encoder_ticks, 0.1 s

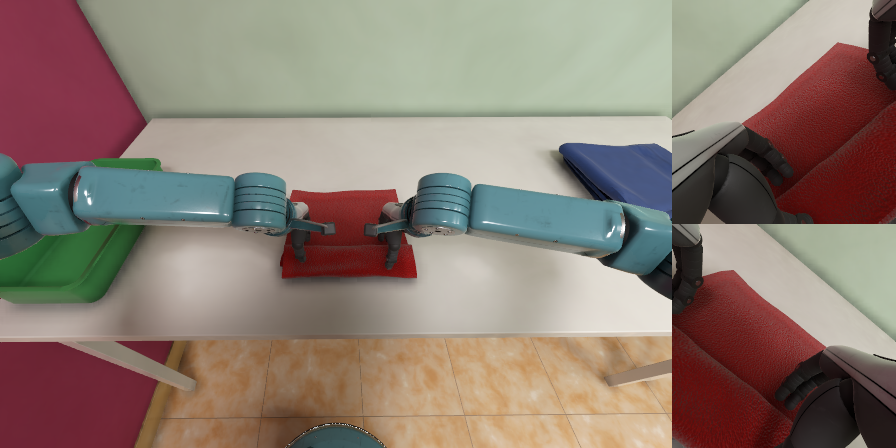R joints 79 38 -85 116 43 -80 82, 494 -105 837, -12 9 -99, 99 0 -12, 57, tips 15 3 125, 21 75 125, 5 75 125. L joints 93 30 -101 112 48 -74 93, 495 67 837, -12 -8 -99, -99 0 13, 42, tips 15 -18 124, 21 -74 125, 4 -75 125. Torso joints 242. Base. Head 0 50. Camera 172 0 1291, 64 0 -77, 0 -100 0
2950,2478,1086,3366,2535,1140,2976,57,15,3,125,21,75,125,5,75,125,3107,2388,904,3322,2594,1206,3106,42,15,-18,124,21,-74,125,4,-75,125,242,0,0,2048,2047,2617

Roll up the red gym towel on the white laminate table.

2944,2475,1085,3355,2541,1145,2970,45,15,15,125,21,73,125,5,74,125,3101,2385,903,3312,2600,1212,3099,37,15,-21,124,21,-73,126,4,-74,125,242,0,0,2048,2047,2617
